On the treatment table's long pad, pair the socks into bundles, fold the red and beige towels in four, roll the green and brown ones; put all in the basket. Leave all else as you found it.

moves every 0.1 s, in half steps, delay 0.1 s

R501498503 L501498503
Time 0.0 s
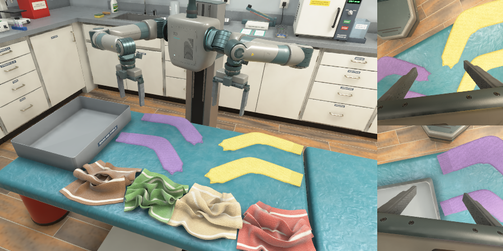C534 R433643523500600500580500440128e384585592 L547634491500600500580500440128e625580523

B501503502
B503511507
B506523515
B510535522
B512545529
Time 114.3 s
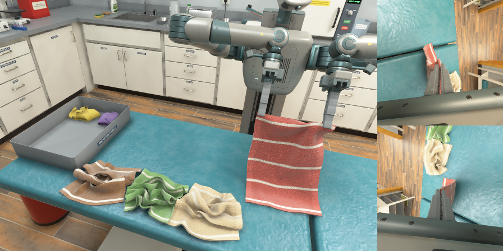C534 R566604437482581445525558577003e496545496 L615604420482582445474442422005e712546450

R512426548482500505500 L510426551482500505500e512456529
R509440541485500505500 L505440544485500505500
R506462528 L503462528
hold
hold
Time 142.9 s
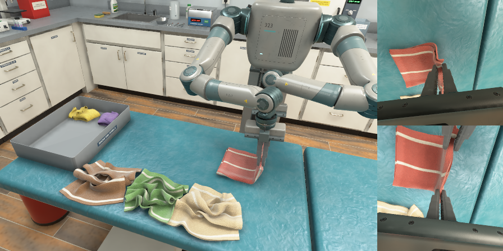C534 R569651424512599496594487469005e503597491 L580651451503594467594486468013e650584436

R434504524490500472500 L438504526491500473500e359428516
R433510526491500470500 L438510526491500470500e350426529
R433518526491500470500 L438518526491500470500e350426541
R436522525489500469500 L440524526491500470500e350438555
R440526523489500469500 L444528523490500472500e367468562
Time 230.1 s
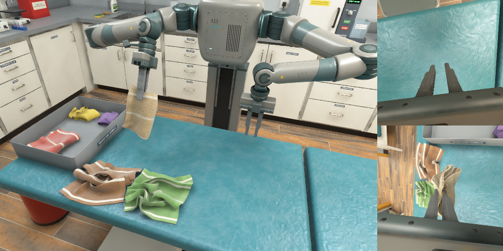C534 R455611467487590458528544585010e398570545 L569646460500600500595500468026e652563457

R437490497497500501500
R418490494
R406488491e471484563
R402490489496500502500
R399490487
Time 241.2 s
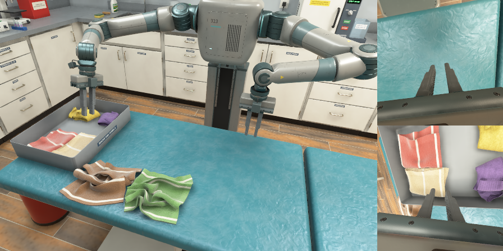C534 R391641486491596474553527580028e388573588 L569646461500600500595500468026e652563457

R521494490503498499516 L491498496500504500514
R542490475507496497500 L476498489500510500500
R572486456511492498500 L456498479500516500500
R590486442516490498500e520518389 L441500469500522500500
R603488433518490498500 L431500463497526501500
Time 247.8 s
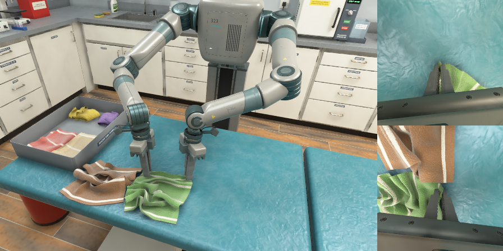C534 R463675429508599490522508597010e431598516 L503675425492599488544492410006e587582453

hold
R500508504
R500508504502500501497
hold
hold
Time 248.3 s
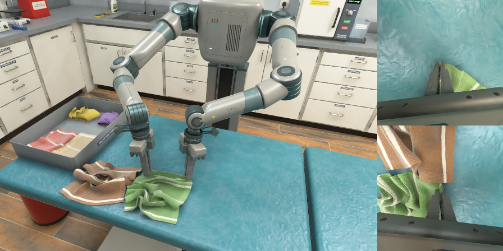C534 R463675429509599490522508597005e431598516 L503675425492599488544493410005e587582453

hold
hold
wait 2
R512498510499500502500 L512492503498506499500
R528486516498502503500 L524482504498510496500e519480493
R543468526497504508500 L541464503494518494500
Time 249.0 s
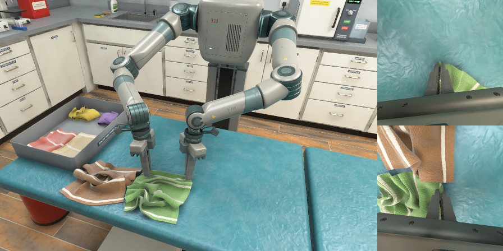C534 R464674430507599489522509597005e431598517 L504675425493599487542492409005e588581452

R553450532495504508500 L556446503493522493500
R553436536491506511500 L566436505491530492500
R548430540489506510500 L571430508490534493500
R540428541489508510500 L570428510490538493500
R535426542488508507500e481476504 L566426512489540495500
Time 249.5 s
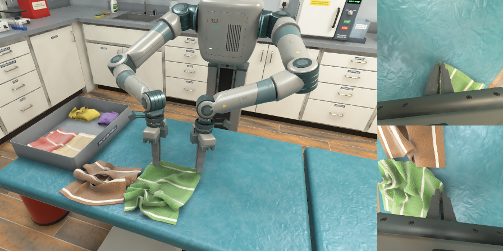C534 R473664435501599484524515596005e428597518 L515664426494598483526485405004e598573449

R529424540488508507500 L561424513487540494500
R523420541487508508500 L556420517485540493500e555436495
R519416541489506510500 L553416518485540490500
R513412539489506510500 L549414520483540489500
R508410539489506510500 L546412520484538487500
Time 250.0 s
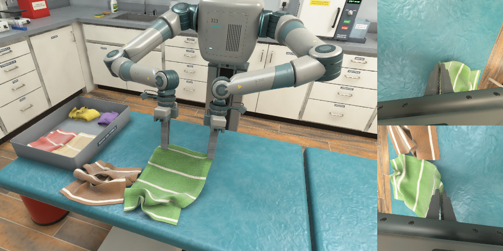C534 R480649442496597475527525593005e424592519 L524649429490597476498476403004e612561448

R507410538488506511500 L544412521484536487500
R506408539488506511500 L540410523484532487500
R502410542489506510500 L536410526483528489500e533434507
R499408542492506509500 L532410528487518491500e521434509
R498408544492504509500e488438490 L530410531487508494500
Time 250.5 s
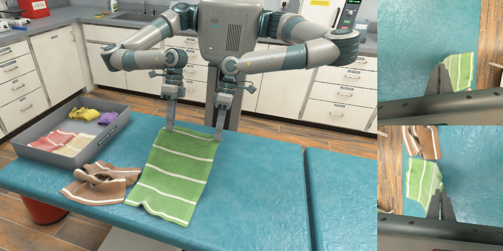C534 R485629450492594466529535589005e421584518 L530629435486594468472465410004e621546449

R495406544495504508500e479412491 L527410532489502495500
R495406544493504507500e478390493 L529410533491498496500
R497406546495504508500e480388494 L528410535491498496500
R497408546495504508500e486384496 L528408537491496496500
R497410548495504508500e489386498 L530410538491496496500
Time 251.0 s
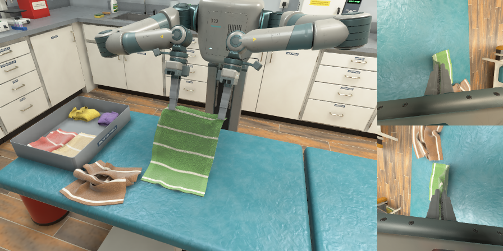C534 R487613457489591461528541587005e419570517 L532613441484592463470460413004e625537451

R499412549493504507500e490382505 L531414541491496496500
R500416555493502507500e493400507 L531420544489496498500
R502420556e499398509 L532424547491494496500
R503424562e500400512 L531426551
R504426564505504503500e504404512 L533430555500496493500
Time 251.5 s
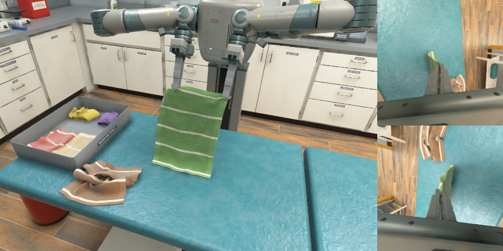C534 R491595467488589455527546584005e417545517 L536595452482589458472454416004e628523454

R505428573508504503500e504396519 L535432563505496492500
R508432579513504501500e507400522 L538434570509496489500
R509440585513504501500e509414520 L539442575509496489500
R513450590516504501500 L542452579512496489500
R514468592522502500500 L541470584516496486500
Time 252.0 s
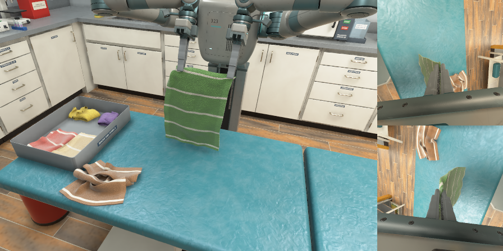C534 R495583481489591460528541587005e419527520 L541582466484591463471459414004e629513459

R514482592527502499500 L541484584521496485500
R512492584528502497500 L539494575524496485500
R508496572525502497500 L534498562523496486500
R502498549520502499500 L528500542
R495498530 L521500523509498489500
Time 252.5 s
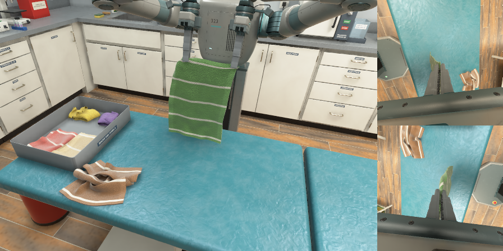C534 R499580495493596473530528591005e420524521 L545580479488596475469472409004e629510460

R492498516
R489498510504502505500
L513502499
hold
hold
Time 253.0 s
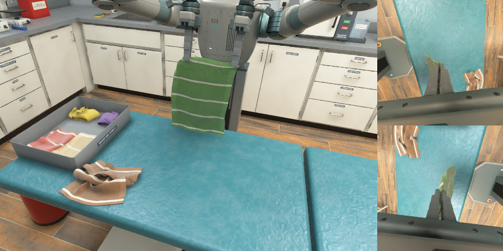C534 R500580497494597476530525592005e420523521 L546580481489597478469476408004e629510460

hold
hold
hold
hold
hold
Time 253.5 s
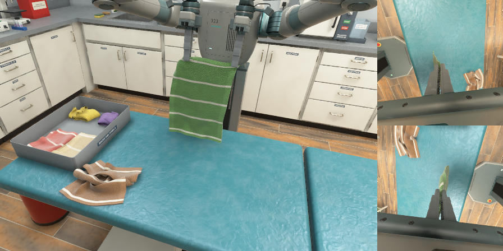C534 R500580497494597476530525592005e420523521 L546580481489597478469476408004e629510460

hold
hold
hold
hold
hold
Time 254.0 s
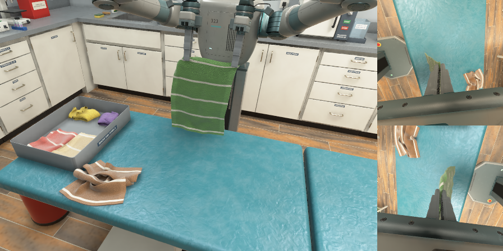C534 R500580497494597476530525592005e420523521 L546580481489597478469476408004e629510460

hold
hold
hold
hold
hold
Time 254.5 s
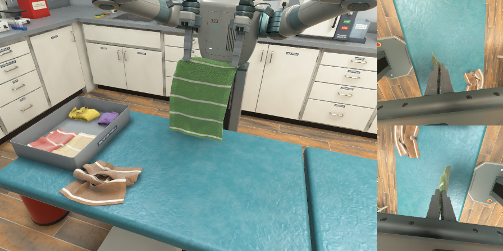C534 R500580497494597476530525592005e420523521 L546580481489597478469476408004e629510460

hold
hold
hold
hold
hold
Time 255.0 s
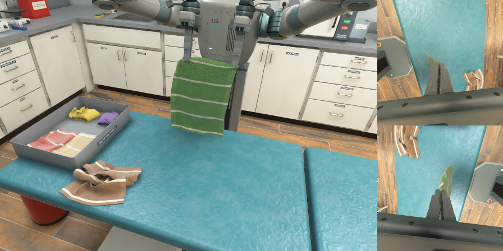C534 R500580497494597476530525592005e420523521 L546580481489597478469476408004e629510460

hold
hold
hold
hold
hold
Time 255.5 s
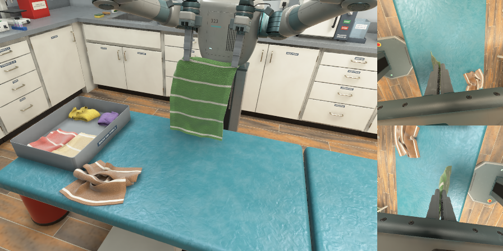C534 R500580497494597476530525592005e420523521 L546580481489597478469476408004e629510460

hold
hold
hold
hold
hold
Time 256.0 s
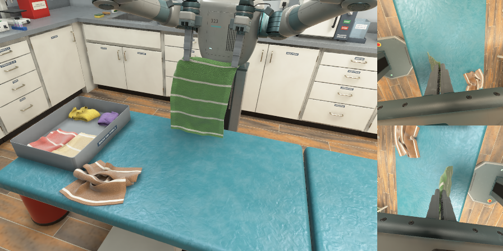C534 R500580497494597476530525592005e420523521 L546580481489597478469476408004e629510460

hold
hold
hold
hold
hold
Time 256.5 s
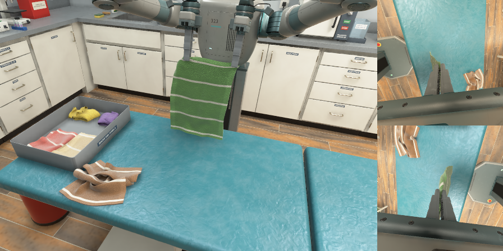C534 R500580497494597476530525592005e420523521 L546580481489597478469476408004e629510460

hold
hold
hold
hold
hold
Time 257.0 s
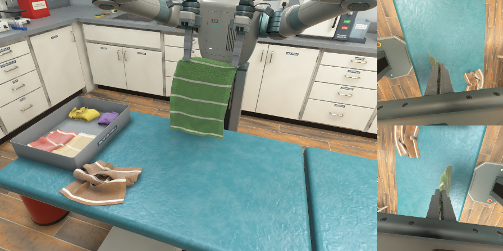C534 R500580497494597476530525592005e420523521 L546580481489597478469476408004e629510460

hold
hold
hold
hold
hold
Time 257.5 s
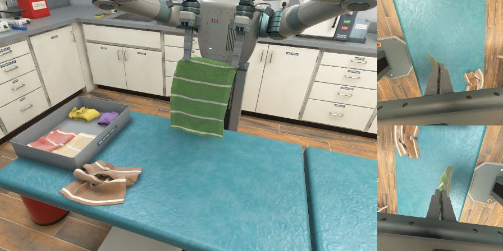C534 R500580497494597476530525592005e420523521 L546580481489597478469476408004e629510460

hold
hold
hold
hold
hold
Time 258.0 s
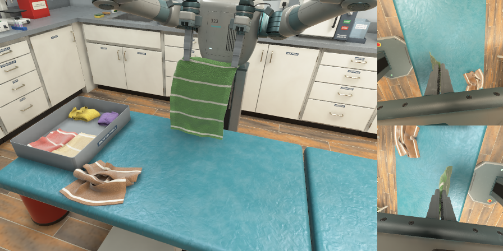C534 R500580497494597476530525592005e420523521 L546580481489597478469476408004e629510460

hold
hold
hold
hold
hold
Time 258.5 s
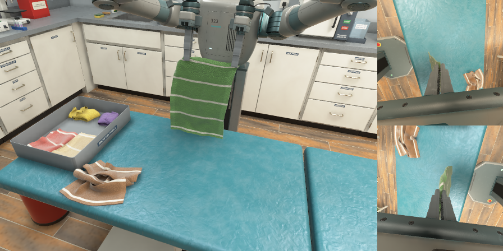C534 R500580497494597476530525592005e420523521 L546580481489597478469476408004e629510460

R505500522511502502500 L524502515505496492500
R522504536517502499500 L534506532514498490500
R540518538524500499500 L547520535520498487500
R547532526525500497500 L551534524523498486500
R534550498 L538552496
R512560470509500501500 L521562468507498493500e514550483
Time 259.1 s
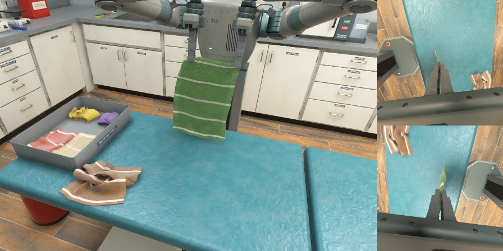C534 R505583501496599485531516594005e424524516 L551582486493599486468485406004e632512460

R489566447499500502500 L500568445498498496500e503550481
R476566434492500505500 L487566432491498499500
R471566431490500505500 L480566428487500501500
R470566428487502506500 L480568425486500500500
R470568428487502506500 L481570426486500500500
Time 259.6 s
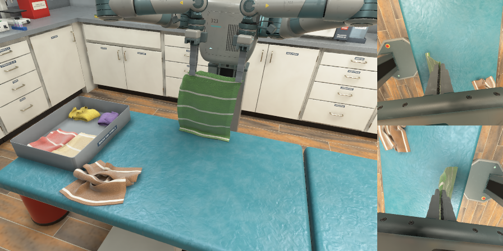C534 R506595491496599486531515594005e425534512 L550595476494599487469486406004e634522456

R470572428488500507500 L482572424487498501500
R470572428488500507500 L481574426486498503500
R472574429488500507500 L481574426486498503500
R472572429487500506500e493550500 L481574426487498501500
R472572429488500504500e494548501 L481574426487498501500
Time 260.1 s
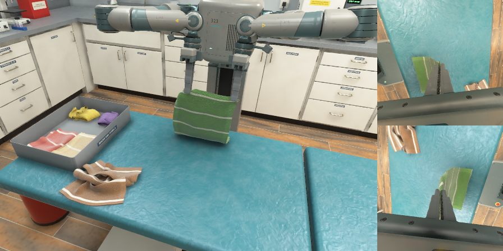C534 R501609477493597478530523592005e424545512 L546609462491597479469477408004e632533453

R470572428490500505500 L481574426487498501500
R470574428490500505500 L480576425487498501500e486548489
R470574426490500505500 L481574423487498501500
R468570424490502505500 L480570420
R467562422491502503500 L478564419490500501500
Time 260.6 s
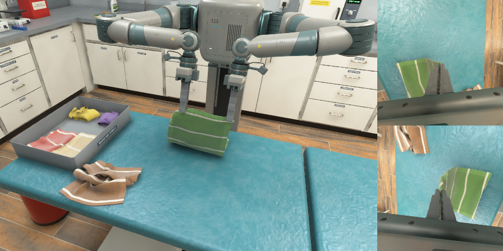C534 R496625461491595471529531591005e423556511 L540625446489595472470470410004e629544450

R467554419492502505500 L478556417490500501500
R466546413492500505500 L477548411490498501500
R466540413492500505500 L476540408490498501500
R467530419e514514490 L479530415
R471520434493500503500 L482520429493498500500
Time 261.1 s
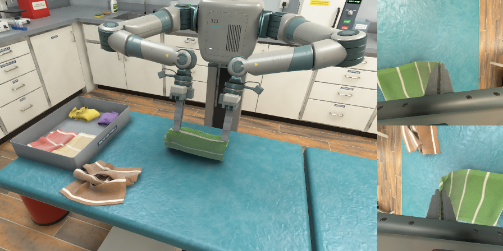C534 R491634446489594467529535589005e425562510 L535634431488594468470466411004e626550449

R479510455 L490512453
R485504476 L497506475
hold
hold
R493500500501502503500
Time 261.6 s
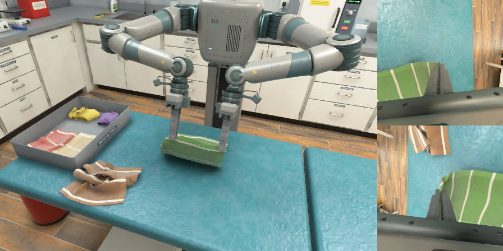C534 R488637437489593464529538588005e426563509 L532637422487593465470463412004e623553449

hold
R493500503
hold
hold
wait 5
R490510493 L502510489e489504498
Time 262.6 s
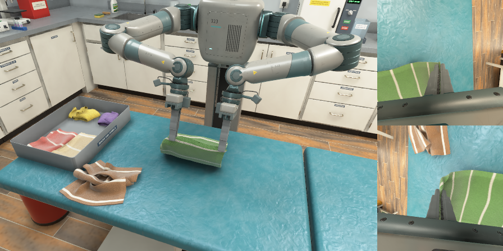C534 R488637437489593464529537588005e426563509 L532637422487593465470463412004e623553449

R486522484 L496522481e481510497
R481538471 L489540469
R476552463 L483554460
R473560457 L481562456
R473564457 L479566455
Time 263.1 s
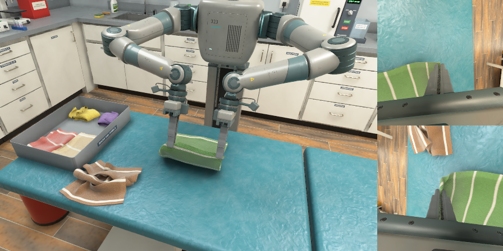C534 R486643433489593465529537588005e427566509 L530643418488593466470464412004e620555448

R472568455493500503500 L477568454494500501500
R472570455491500503500 L480570454489500502500
R474572459487500506500 L481570456485500505500
R475568465484500506500e513546501 L483570463482498505500e472554503
R478562479476500508500e506546509 L489564476477498506500e483552504
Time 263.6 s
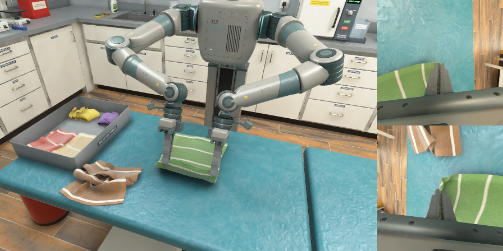C534 R481657424487591461528541587005e430574508 L525656409486591462471459414004e614564448

R484554492469500511500 L493556488468498508500
R489548502464500512500 L497548501462498511500
R493540510460502514500 L503542507459498512500
R499534516460502514500 L506536516458500513500
R501530524460502514500 L509532523461500513500
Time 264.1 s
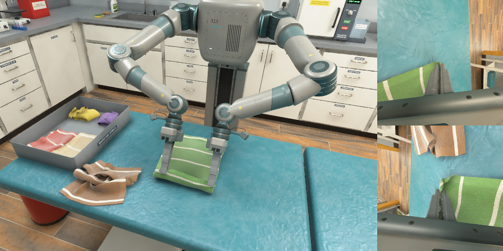C534 R480667423480578441524563574005e429586512 L524667408480578441475438426004e614578450

R503524528464500512500 L510524525464498512500
R503516528470500509500 L511516524470498509500
R501510520480500506500 L510510518480498506500
hold
hold
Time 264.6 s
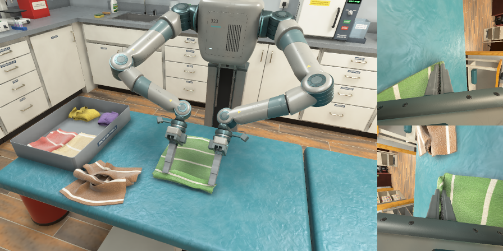C534 R481671427477565428520576562005e429595516 L525671412475566429479425438004e617587453

L504502500497498501500
hold
hold
R495498508 L504500505
R497500515 L506500513
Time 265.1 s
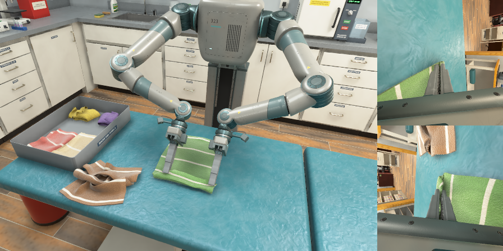C534 R481671427477564427520577561005e429596517 L525671412475565428479424439004e617589453

R498500522 L507500519e496500500
R498502522501502503500 L506502520
R496500517 L505502515
L505502508
hold
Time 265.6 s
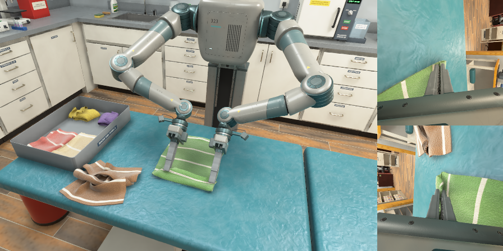C534 R482671431476564427520577561005e428597518 L526671416475564428479424439004e617589453

hold
hold
R494500501499500502513 L504500500500498500514
hold
hold
R499500502
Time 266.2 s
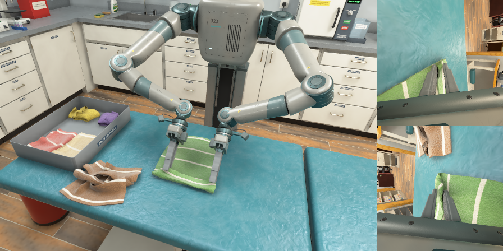C534 R481671431476564427520577561018e428597518 L526671416475565428480424439018e618589453

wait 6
L499500502
hold
hold
R506498516e502498497 L502500516
R512496529503502499500 L505496532501500498500
R516486541512500496500 L509488544512500496500
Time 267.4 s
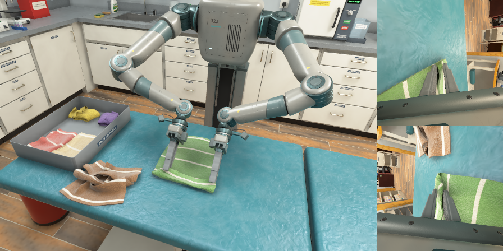C534 R482671432476564427520577561018e428597518 L526671417476565428480424439017e617589453

R517474544524500492500 L513476546524500492500
R509464534535500490500 L509464534534500488500
R503460521541500488500 L502458523539500487500
R498462511538500489500 L497460512536500488500
R497466508531500489500 L496466507533500490500
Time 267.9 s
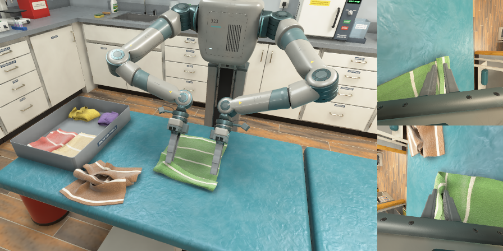C534 R483666438480579442524561575018e425588516 L528666423481579442475439425018e618580451

R500476504520500491500 L495476504
hold
L498494503
hold
R499498502
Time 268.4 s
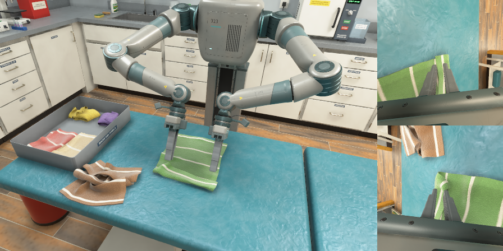C534 R483663439483585450526553580018e424583515 L527663424483585450473447420018e617575450

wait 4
R499500502
hold
hold
R501498498508500498518 L491498499509500497518e479486496
R503498492517500496500 L480498494516500494500
R502496482527500491500 L467498488527500491500
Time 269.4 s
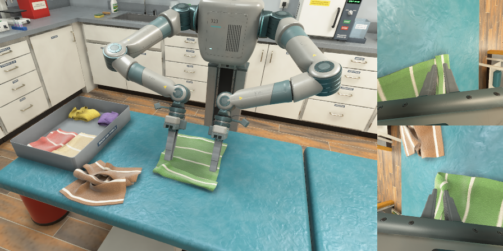C534 R483663438484586451527552581036e425583515 L526663424484586451473449418035e615574449

R501498477535500490500 L460498484534500488500
R500498474539500487500e537470462 L461498479541500488500
R500498474542500487500 L465496477542500487500
R499500473543500485500 L473500475544500488500
R497508475543500485500 L479506474544500488500
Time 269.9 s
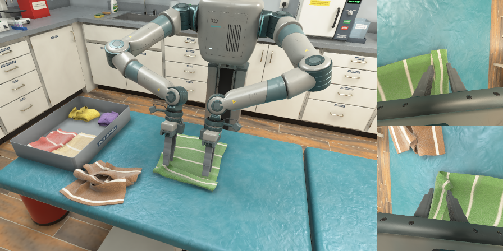C534 R483664433490596474530528591036e431577508 L519664419492596474470472409036e603570448

R496518476543500485500 L486520474545500486500
R496532481542500487500 L490532479542500487500
R499540487534500488500 L494540487534500491500
R500544496523500491500 L497542493523500494500
R502532501 L500532500
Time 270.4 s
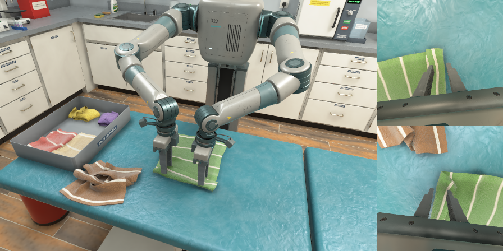C534 R482669429500600502531498595036e444581501 L517669415501600502469502405036e588576451

hold
hold
R499500502
hold
hold
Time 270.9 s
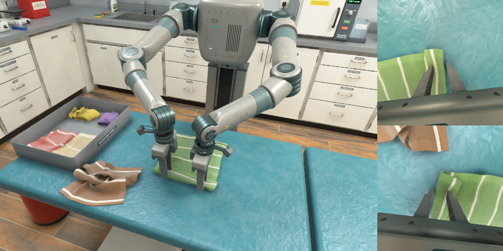C534 R482672429502600505531495595036e445583500 L517672415502600505469506405036e586578452

hold
hold
L502496501
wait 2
R502504501 L502502501
R502510501 L502510501
R502516501 L501516503
R501516503 L501518503
R501512503
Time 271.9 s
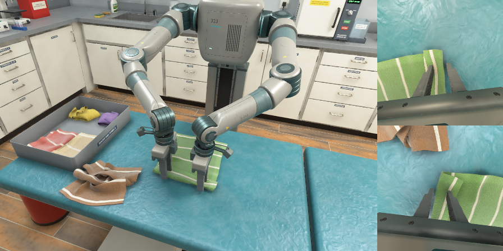C534 R482674429502600505531495595036e446584500 L517674414502600505469505405036e586579452

hold
hold
R501504503500500500492 L502504501500500500492
hold
L502502501500500500492
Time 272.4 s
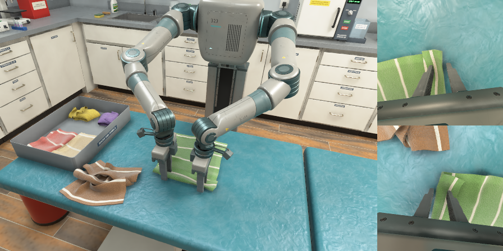C534 R482675429502600505531495595034e446584500 L517675415502600505468506405031e585580453

R499504502499500502492
L502504501499500502492
R501506503500500500492
L502504501500500500493
R501506503500500500494
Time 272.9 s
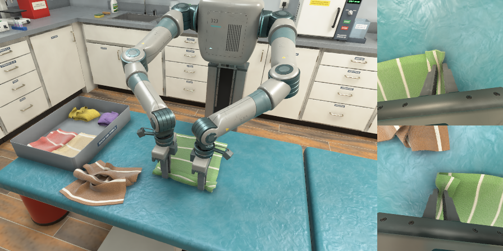C534 R482675429502600505531495595014e446584500 L517675414501600505468505405010e585580453

L502504504500500500496
R501506503500500500497
L503504502500500500497
R502508504500500500497
hold
